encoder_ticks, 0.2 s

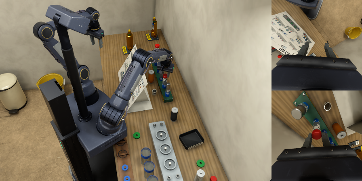R joints -29 60 -19 68 1 49 -17, 612 -8 157, 17 12 -98, -57 82 0, 33. L joints 19 -20 14 111 -15 87 16, 264 302 394, 0 0 -100, -35 94 0, 56. Torso joints 573. Base. Camera -315 -980 1416, 39 56 -73, 81 -58 -2
1723,2729,1836,2818,2057,2600,1853,33,2268,1822,2212,3308,1878,3033,2225,56,573,0,0,2048

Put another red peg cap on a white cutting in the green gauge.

1729,2741,1838,2820,2057,2585,1851,0,2268,1823,2212,3307,1878,3033,2225,56,573,0,0,2048
